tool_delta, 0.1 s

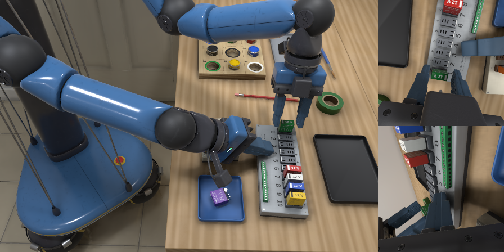R 170 581 428, 86 49 17, -49 87 -7, 0. L 221 549 481, -3 96 -29, -100 0 8, 40. Camera 617, 1 77 64, 100 -1 0

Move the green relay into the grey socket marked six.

R498528510494498503500 L490497516500496500500
